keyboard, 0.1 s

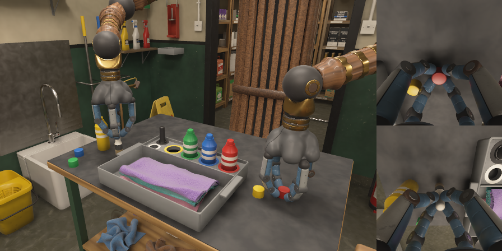R -241 344 800, 0 100 0, 19 0 -98, 13, tips 0 -14 179, 16 0 179, 0 18 179, -16 0 179. L 252 408 567, 0 100 0, 98 0 18, 24, tips 0 21 179, 22 0 179, 0 -22 179, -22 0 179. Base. Camera 428, 0 37 93, 100 0 0

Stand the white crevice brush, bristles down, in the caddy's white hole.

R> r5 x13 L> x15
